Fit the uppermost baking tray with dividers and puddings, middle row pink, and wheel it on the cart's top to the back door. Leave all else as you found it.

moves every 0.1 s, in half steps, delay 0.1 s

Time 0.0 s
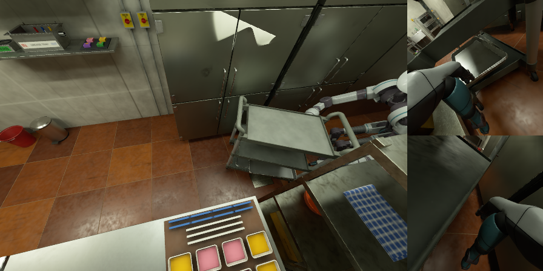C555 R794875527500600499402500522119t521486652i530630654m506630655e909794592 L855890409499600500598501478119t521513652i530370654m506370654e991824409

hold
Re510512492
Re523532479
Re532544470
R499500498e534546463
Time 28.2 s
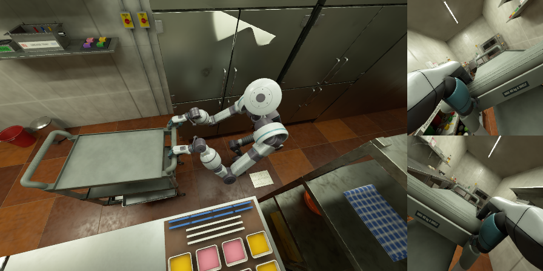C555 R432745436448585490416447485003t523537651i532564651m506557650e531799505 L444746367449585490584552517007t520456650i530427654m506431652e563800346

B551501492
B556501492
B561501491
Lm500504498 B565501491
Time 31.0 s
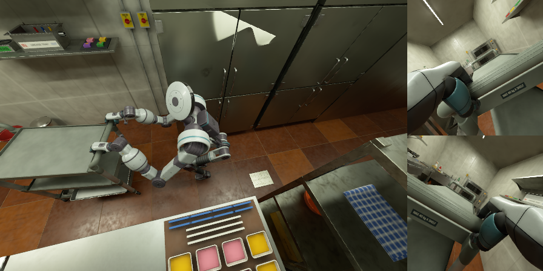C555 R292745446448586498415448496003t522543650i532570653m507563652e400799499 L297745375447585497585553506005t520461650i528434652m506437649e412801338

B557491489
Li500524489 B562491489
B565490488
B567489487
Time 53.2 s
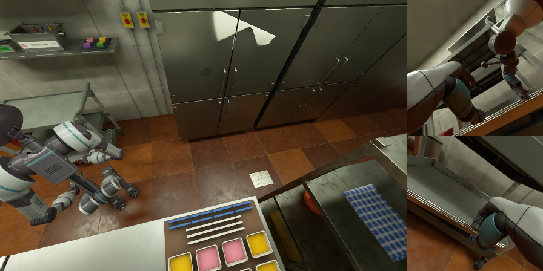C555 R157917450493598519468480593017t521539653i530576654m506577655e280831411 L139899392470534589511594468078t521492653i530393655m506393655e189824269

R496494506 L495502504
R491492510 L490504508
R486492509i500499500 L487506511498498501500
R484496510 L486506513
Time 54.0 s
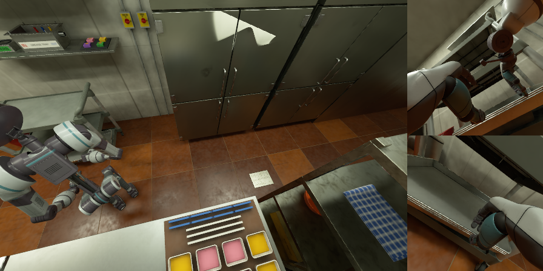C555 R153917453494598518467481593018t521539653i530578655m506577655e276831412 L134901396469534589511594468078t521492653i530393655m506393655e186825273

R499520503 L500500500
R499512503
hold
hold
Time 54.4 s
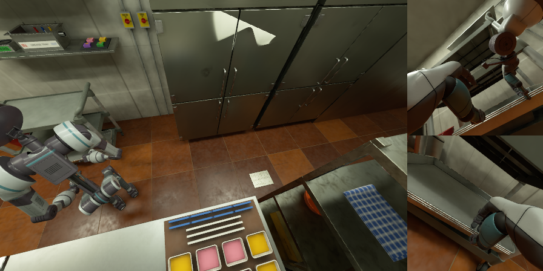C555 R153920454494598518467481593018t521539653i530578655m506577655e274831412 L134901396469534589511594467078t521492653i530393655m506393655e186826273

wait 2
Rt500502501i500494500m500496500
Rt500504501i500493500m500495500
Rt500504500i500492499m500494500
Rt500506499i500495499m500494499
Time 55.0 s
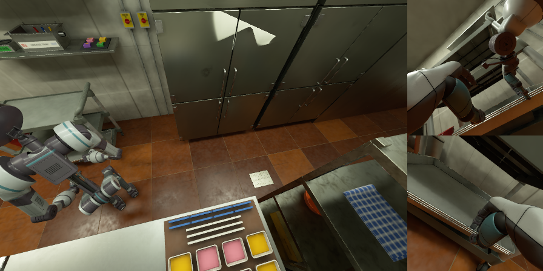C555 R153920454493598518467481593012t521541654i530573656m506574655e274831412 L134901396469534589511594467078t521492653i530393655m506393655e186826273

Rt500506499i500498499m500499499
hold
Rt500499500i500497499m500499500
Rt502514495i499487496m500493498
Rt504529487i499476490m500487495
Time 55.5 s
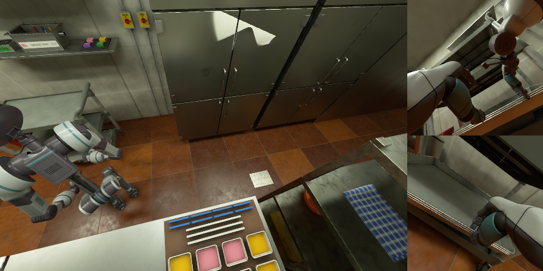C555 R153920454493598518467481593006t521546653i530572655m506572654e274831412 L134901396469534589511594467078t521492653i530393655m506393655e186826273

Rt506540479i498470485m501484492
R501494497497500499500
R499480498495500498500t505539480e505498509
R499466498490500497500e511498513
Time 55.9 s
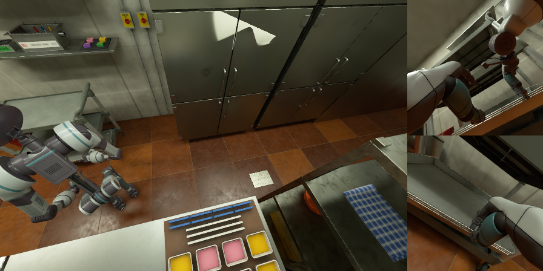C555 R153920454494598517467482593001t522548652i532569655m506570654e274831412 L134901396469534589511594467078t521492653i530393655m506393655e186826273

R499456496489500498500e512498511
R501452491488500496500e513498508
R505452483488500496500
R509456471488500496500
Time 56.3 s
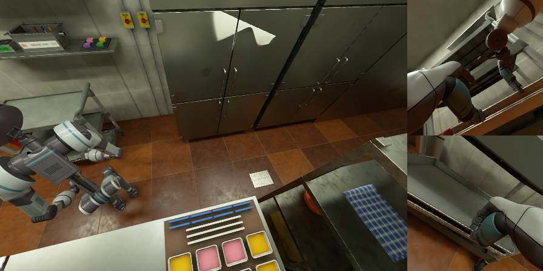C555 R153912452496599510467489594001t522548652i532569655m507570654e276831414 L134901396469534589511594467078t521492653i530393655m506393655e186826273

R515458457487498494500
R516462448488498496500
R516466444490500497500
R519472438492500496500e516502480
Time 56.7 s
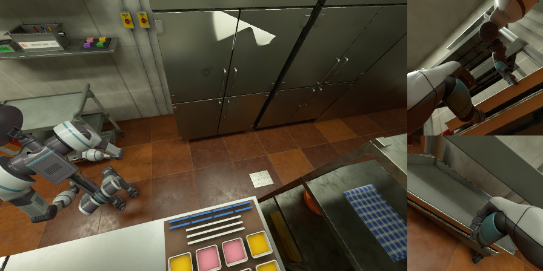C555 R154903444499600501466498594001t522549652i532570655m507570654e279831412 L134901396469534589511594467078t521492653i530393655m506393655e186826273

R520476436494500496500e517498505
R520480436494500496500e515496514
R521482433494500496500t504537481i497469485m500484492e515500495
R520482430493500498500e515502476
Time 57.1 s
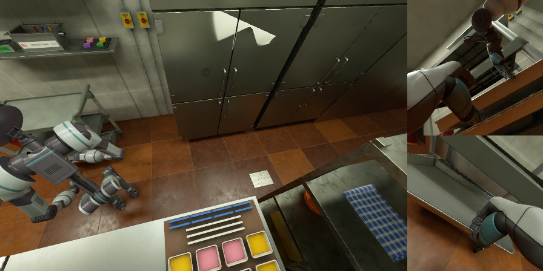C555 R158898431501600497467503594001t522549652i532570655m507571655e282831411 L134901396469534589511594467078t521492653i530393655m506393655e186826273

R519482432493500498500e515504469
R516486448e510502473
R506492475e502502487
Re497500499
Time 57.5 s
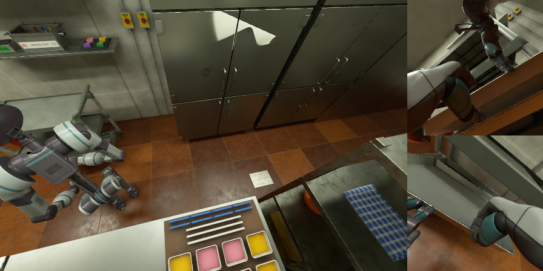C555 R161895418501600494467507594001t521549652i530570655m505570655e286832406 L134901396469534589511594467078t521492653i530393655m506393655e186826273

hold
R501496502
R501496502499500498500
L499500504
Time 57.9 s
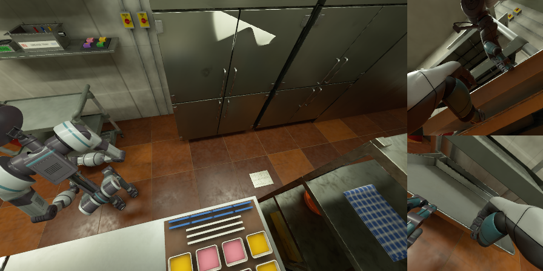C555 R161895417502600493467507594001t521549652i529570655m505570654e285832406 L134901396469534589511594467078t521492653i530393655m506393655e186826273

R500498500 L493500523
L485498543500502500500
L482500553
L480502553
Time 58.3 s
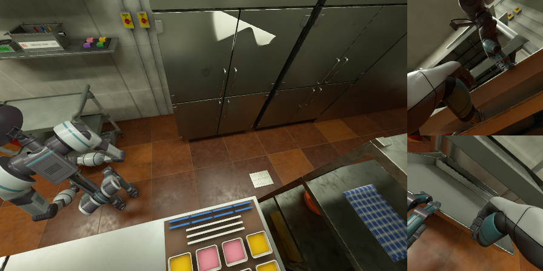C555 R162895417502600493467507594001t521549652i529570655m505570654e285832406 L133901401470534589511594467078t521492653i530393655m506393655e185827277

L484504550
L485504548
L485506543
L488506538
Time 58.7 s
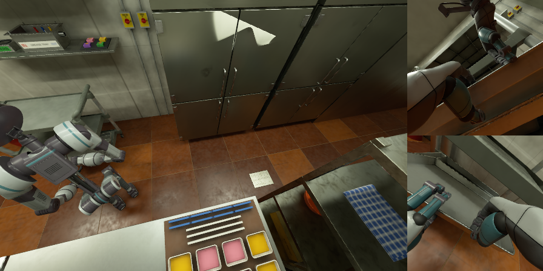C555 R162895417502600493467507594001t521549652i529570655m505570654e285832406 L129902412470534589511594468078t521492653i530393655m506393655e182828287

L490506533
L489506529
L490506527
L491504524
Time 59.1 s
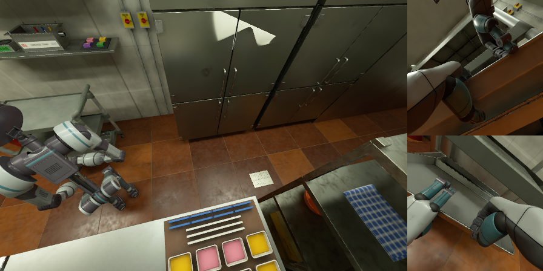C555 R162895417502600493467507594001t521549652i529570655m505570654e285832406 L127904419470534589511594468078t521492653i530393655m506393655e179829296

L494502515
hold
L500500500
hold
Lt500498500i500501500m500502500
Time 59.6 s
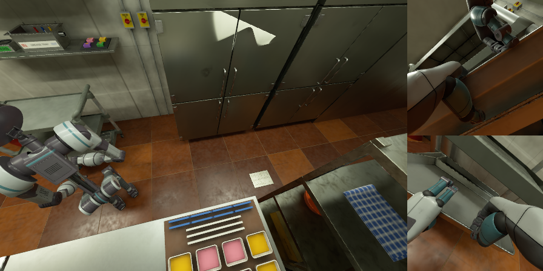C555 R162895417502600493467507594001t521549652i529570655m505570654e285832406 L125904423470534589511594467078t521492653i530393655m506393655e178829300

Lt500495500i500505500m500505500
Ri499469484m502484491
Lt500495500i500505500m500505500
Rt504536481 Lt500496500i500505500m500505500
Lt500496500i500505500m500505500
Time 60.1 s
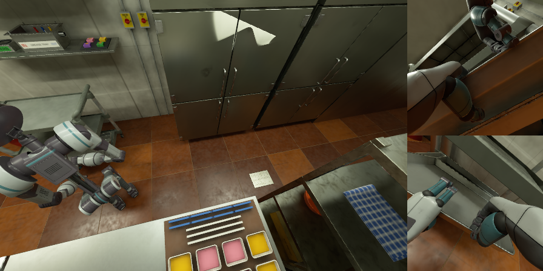C555 R162895417502600493467507594001t521549652i530570655m508570654e285832406 L125904423470534589511594467068t521486653i530398655m506399655e178829300

Lt500496500i500505500m500505500
Lt500502500i500505500m500506500
Li500505500m500505500
Li500505500m500506500
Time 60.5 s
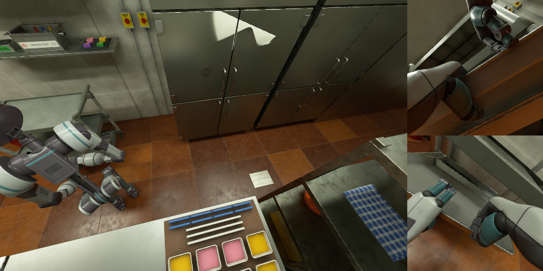C555 R162895417502600493467507594001t521548652i530569655m508569654e285832406 L125904423470534589511594467059t521485653i530405655m506406655e178829300

Li500505500m500506500
Li500505500m500506500
Li500505500m500506500
Rt505537482m499485493 Li500505500m500506500
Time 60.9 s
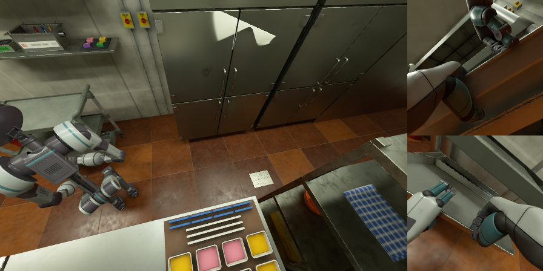C555 R162895417502600493467507594001t521548652i530569655m508569654e285832406 L125904423470534589511594467054t521487653i529411655m506413655e178829300

Li500505500m500506500
Li500505500m500506500
Li500505500m500506500
Li500506500m500506500
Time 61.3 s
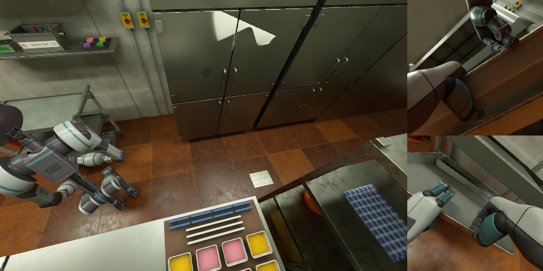C555 R162895417503600493467507594001t521548652i530569655m506569654e285832406 L125904423470534589511594467048t521487653i529417655m506420655e178829300

Li500506500m500506500
Li500506500m500506500
Li500506500m500506500
Li500506500m500506500
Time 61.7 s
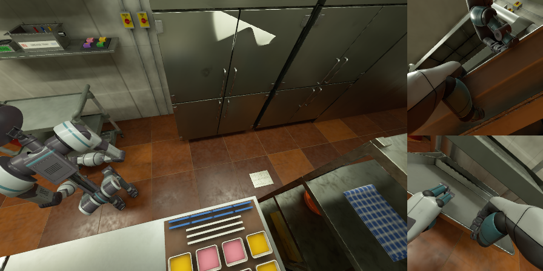C555 R162895417503600493467507594001t521548652i530569655m506569654e285832406 L125904423470534589511594467040t521487653i529424655m506428655e178829300

Li500506500m500506500
Li500506500m500505500
Li500506500
Lt500488500i500504499m500502499
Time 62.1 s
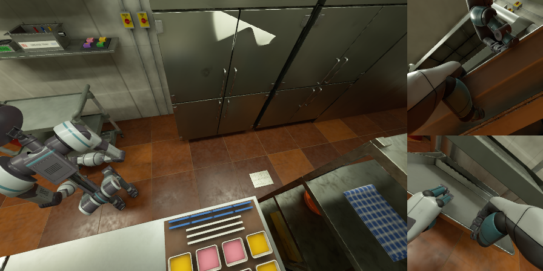C555 R162895417503600493467507594001t521548652i530569655m506569654e285832406 L125904423470534589511594467034t521487653i529430655m506434655e178829300

Lt501473497i500512495m500506497
Lt503459491i499520490m501512494
Lt505452485i499524487m501514492
hold
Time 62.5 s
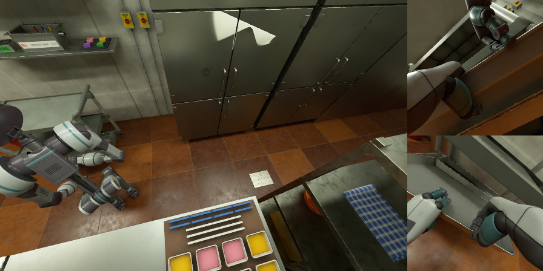C555 R161894417502600493467507594001t521548652i530569655m506569654e285832406 L126905422470535589511594467012t521475653i528444650m506441652e178829300

Lt505461485i500513494m500507497
Lt506461486i499515494m500505499
R501504497500500500500 L501490502503500501500t506461485i499516493
R504500492505500502500 L502482499510500503500
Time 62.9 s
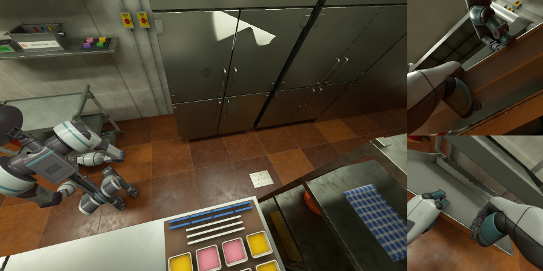C555 R161894417502600493467507594001t521548652i530569655m506569654e285832406 L125905423470535589511594467000t520468652i529451648m507449649e178829300

R506494485513500506500 L502474495515500506500t506458484i499515491
R506490481515498507500 L504470492518500509500i499514491m501502499
R506488481517498507500 L504470488522500509500
R506486481517496507500 L503468484522500509500
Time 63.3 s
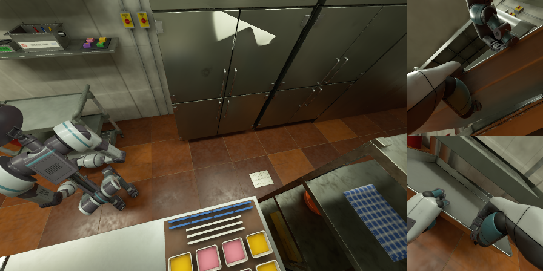C555 R162893415498600502467497594001t521548652i530569655m506568654e287832404 L125901421468528591508596474000t520469652i529453648m506450649e179830300

R504484480515494506500 L504468480522498509500
R502484476513492506500 L503468472522496509500
R502484474513492506500 L501470468522494507500
R501482472514490504500 L501468461520492508500
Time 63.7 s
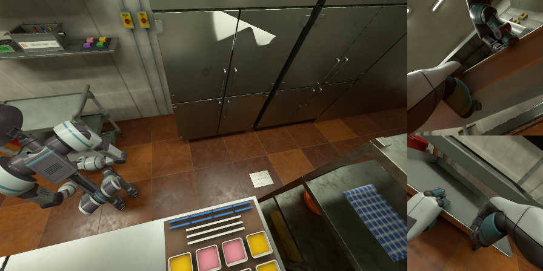C555 R163889411493599513463485592000t521547652i530569655m506568654e290831402 L125895416464516592504599484000t520469652i529453648m506450649e181830299

R501482472512488504500 L501470461520490508500
R500488481e505498509 L502478474
hold
hold
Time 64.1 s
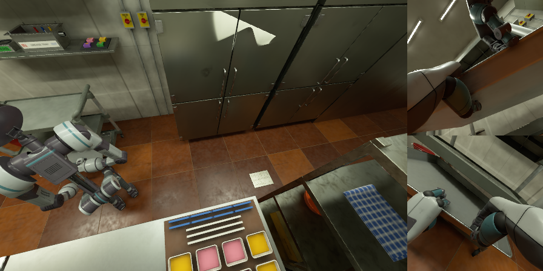C555 R163886406489598519459478588000t521547652i530569655m506568654e292831402 L125891410458510590503600490000t520469652i529453648m506450649e185830295

hold
R499500503502498499500
Lt508458483i499514491
hold
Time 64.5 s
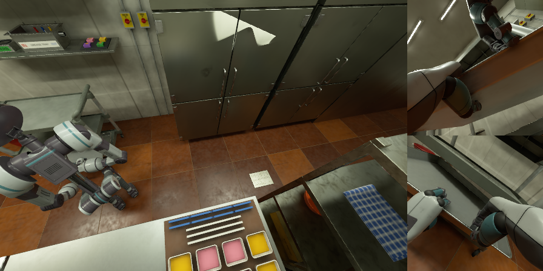C555 R163886406489598519458478588000t521547652i530569655m506568654e292831402 L125890410458510590503600491000t520469652i529453648m506450649e185830295

R498500501500500500500
hold
B497498506
L502496499508502504500 B492494518
R501498502 B487490532
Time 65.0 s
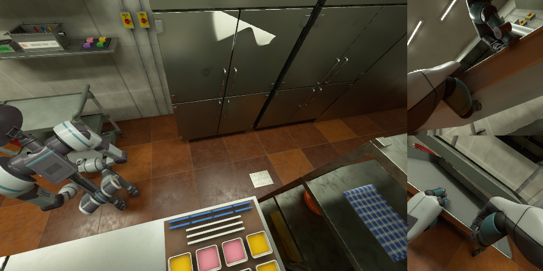C555 R163887405489598519457478588000t521547652i530569655m506568654e292831402 L125891409457509590503600491000t520469652i529453648m506450649e185830295

B482486544
B477482554
L504494499 B473478562
B471476569
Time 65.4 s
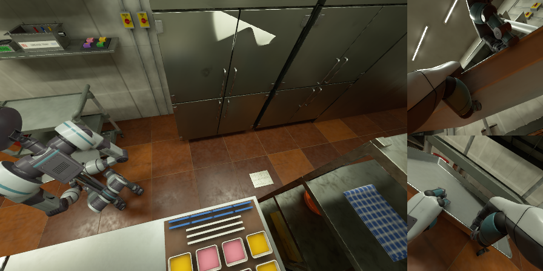C555 R165887391486598517445478581000t521547652i530569655m506568654e293831406 L127891389445509583504600492000t520469652i529453648m506450649e200830286

B470474574
B469474576
B469474575
B470475572
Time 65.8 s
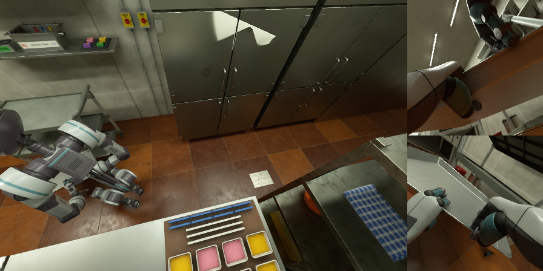C555 R171886372483598514430478568000t521547652i530569655m506568654e294831413 L134890363429509570505600492000t520469652i529453648m506450649e229830275

B472477567
B475480560
B479483551
Lt509457484i499515491 B484487540
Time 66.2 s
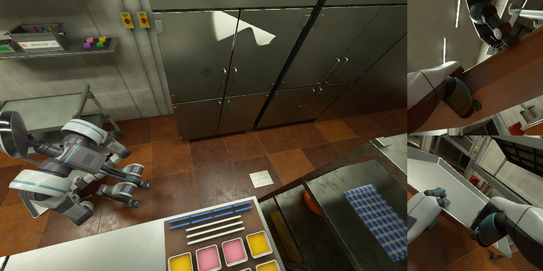C555 R183886352480597510417478551000t521547652i530569655m506568654e293831419 L149890335415509553507600494000t520469652i529453648m506450649e258830271

B489491527
B494495514
B496498505
B493497504
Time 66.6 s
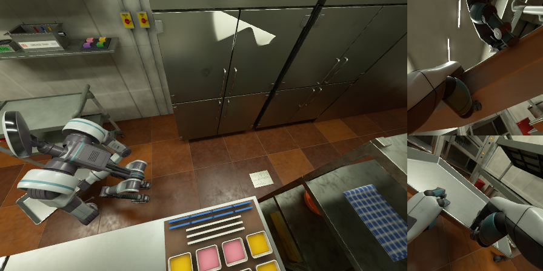C555 R187886347480597509413478545000t521547652i530569655m506568654e292831422 L155890327412509546507600494000t520469652i529453648m506450649e271830271

B485493508
B477489514
B469485518
Li499515490 B462482522
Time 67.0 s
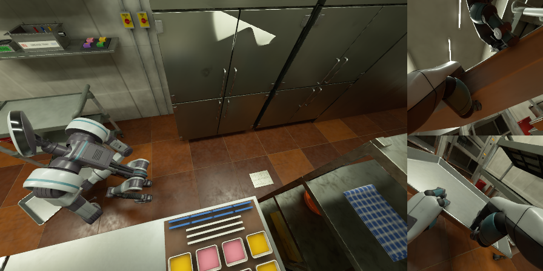C555 R194887346480598508412478542000t521547652i530569655m506568654e296831424 L162890326411509544508600495000t520469652i529453648m506450649e279830273

B456479526
B452476530
B447473532
L503494501 B443471534
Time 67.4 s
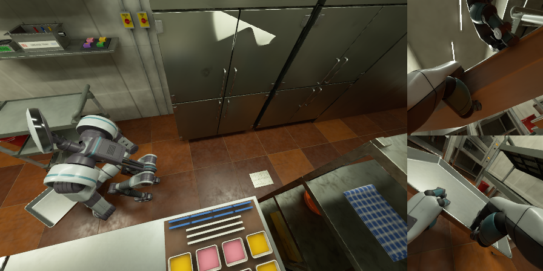C555 R215887346479598507409478535000t521547652i530569655m506568654e309831431 L185890323407509536508600495000t520469652i529453648m506450649e303830279

B440470535
B439469537
B438469538
B438469538
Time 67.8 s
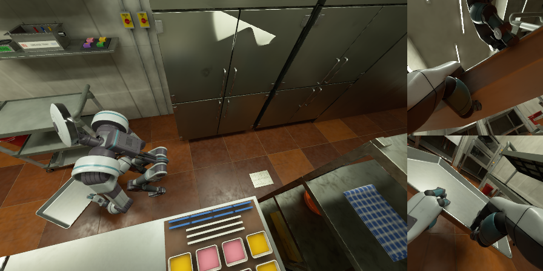C555 R242886349478597504406478525000t521547652i530569655m506568654e327831443 L215890322404509526508600496000t520469652i529453648m506450649e337830292

B439469536
B441470535
B444472534
Li499516490 B448474531
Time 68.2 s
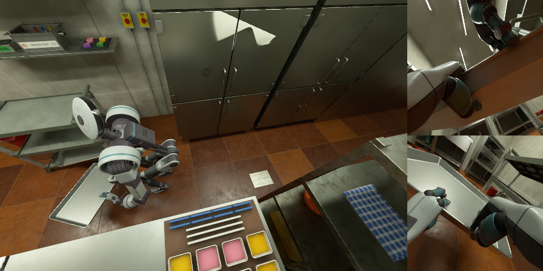C555 R266886354478597502404478516000t521547652i530569655m506568654e343831458 L242890325402509516509600497000t520469652i529454648m506450649e370830308

B453477528
B459480525
B465483521
B472486517
